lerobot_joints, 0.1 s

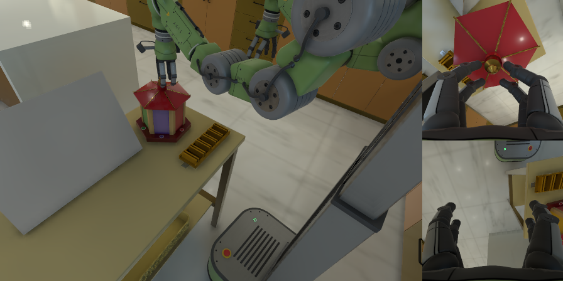R joints 10 -36 97 55 112 158 12, 433 -260 1064, 0 0 -100, 0 100 0, 126, tips 18 -74 147, 18 74 147, -18 74 147, -18 -74 147. L joints -10 18 46 47 57 -144 -143, 592 110 1022, 0 0 -100, 87 -50 0, 37, tips 18 26 146, 18 -27 147, -18 -22 146, -18 22 146. Torso joints 814. Base. Camera -18 605 1480, 43 -58 -69, -74 -67 10
{"right_j1.pos": 10.0, "right_j2.pos": -35.5, "right_j3.pos": 96.5, "right_j4.pos": 55.3, "right_j5.pos": 111.7, "right_j6.pos": 157.6, "right_j7.pos": 11.7, "right_grip.pos": 100, "right_thumb_x.pos": 18.4, "right_thumb_y.pos": -73.8, "right_thumb_z.pos": 146.7, "right_index_x.pos": 18.4, "right_index_y.pos": 73.7, "right_index_z.pos": 146.7, "right_middle_x.pos": -18.4, "right_middle_y.pos": 73.7, "right_middle_z.pos": 146.7, "right_ring_x.pos": -18.4, "right_ring_y.pos": -73.7, "right_ring_z.pos": 146.7, "left_j1.pos": -9.7, "left_j2.pos": 18.0, "left_j3.pos": 46.0, "left_j4.pos": 46.9, "left_j5.pos": 57.0, "left_j6.pos": -143.9, "left_j7.pos": -143.4, "left_grip.pos": 30, "left_thumb_x.pos": 18.4, "left_thumb_y.pos": 26.0, "left_thumb_z.pos": 146.3, "left_index_x.pos": 18.4, "left_index_y.pos": -27.2, "left_index_z.pos": 146.5, "left_middle_x.pos": -18.4, "left_middle_y.pos": -21.6, "left_middle_z.pos": 145.6, "left_ring_x.pos": -18.4, "left_ring_y.pos": 21.7, "left_ring_z.pos": 145.5, "t1.pos": 814.3, "forward.pos": 0.0, "left.pos": 0.0, "turn_left.pos": 0.0}

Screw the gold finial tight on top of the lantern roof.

{"right_j1.pos": 10.0, "right_j2.pos": -35.4, "right_j3.pos": 96.4, "right_j4.pos": 55.2, "right_j5.pos": 111.7, "right_j6.pos": 157.5, "right_j7.pos": 11.7, "right_grip.pos": 100, "right_thumb_x.pos": 18.4, "right_thumb_y.pos": -73.8, "right_thumb_z.pos": 146.7, "right_index_x.pos": 18.4, "right_index_y.pos": 73.6, "right_index_z.pos": 146.7, "right_middle_x.pos": -18.4, "right_middle_y.pos": 73.6, "right_middle_z.pos": 146.7, "right_ring_x.pos": -18.4, "right_ring_y.pos": -73.6, "right_ring_z.pos": 146.7, "left_j1.pos": -9.8, "left_j2.pos": 18.4, "left_j3.pos": 48.1, "left_j4.pos": 43.3, "left_j5.pos": 55.3, "left_j6.pos": -141.7, "left_j7.pos": -129.9, "left_grip.pos": 20, "left_thumb_x.pos": 18.4, "left_thumb_y.pos": 19.0, "left_thumb_z.pos": 146.2, "left_index_x.pos": 18.4, "left_index_y.pos": -18.2, "left_index_z.pos": 146.5, "left_middle_x.pos": -18.4, "left_middle_y.pos": -19.3, "left_middle_z.pos": 146.6, "left_ring_x.pos": -18.4, "left_ring_y.pos": 18.6, "left_ring_z.pos": 146.8, "t1.pos": 814.3, "forward.pos": 0.0, "left.pos": 0.0, "turn_left.pos": 0.0}
